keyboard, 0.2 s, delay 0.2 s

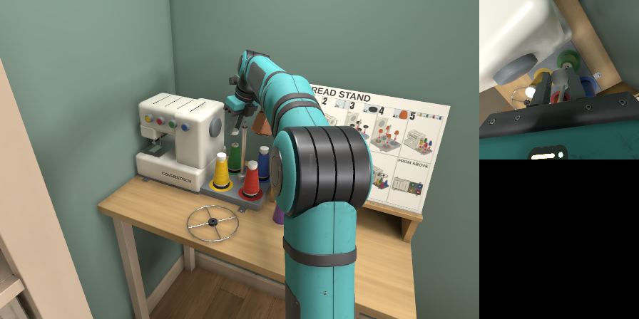R -1 431 927, -24 96 15, 72 7 69, 29. Base. Camera 632, 2 51 86, 100 -4 0

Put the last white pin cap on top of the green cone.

> f1 x10
